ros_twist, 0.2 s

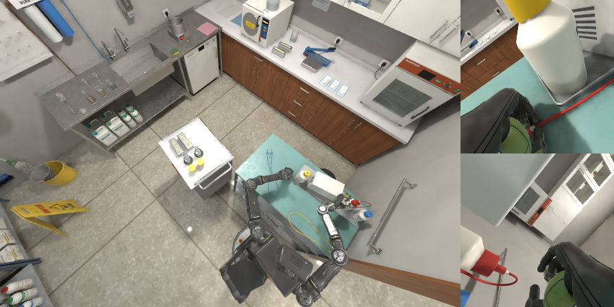R 708 -24 236, 65 -75 13, 73 66 18, 12, tips 18 28 106, 17 66 108, 7 43 74, -10 40 66, -21 39 60. L 573 394 -4, 2 -10 -99, -99 -17 0, 0, tips 18 -35 106, 19 -53 108, 6 -43 74, -10 -40 66, -22 -39 60. Base. Camera -116 341 1513, 24 32 -91, 81 -59 1

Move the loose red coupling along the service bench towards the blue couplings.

right_twist: {linear: {x: 0.000, y: 0.000, z: 0.000}, angular: {x: 0.00, y: 0.00, z: 0.00}}
right_gripper: {position: 0.012}
right_thumb: {thumb_x: 0.000, thumb_y: 0.000, thumb_z: 0.000}
right_index: {index_x: 0.000, index_y: 0.000, index_z: 0.000}
right_middle: {middle_x: 0.000, middle_y: 0.000, middle_z: 0.000}
right_ring: {ring_x: 0.000, ring_y: 0.000, ring_z: 0.000}
right_little: {little_x: 0.000, little_y: 0.000, little_z: 0.000}
left_twist: {linear: {x: 0.000, y: 0.021, z: 0.049}, angular: {x: 0.03, y: -0.02, z: 0.00}}
left_gripper: {position: 0.000}
left_thumb: {thumb_x: 0.003, thumb_y: -0.014, thumb_z: -0.006}
left_index: {index_x: 0.006, index_y: 0.011, index_z: -0.006}
left_middle: {middle_x: 0.000, middle_y: 0.000, middle_z: -0.008}
left_ring: {ring_x: 0.000, ring_y: 0.000, ring_z: -0.007}
left_little: {little_x: 0.002, little_y: 0.000, little_z: -0.005}
cmd_vel: {linear: {x: 0.000, y: 0.000}, angular: {z: 0.00}}
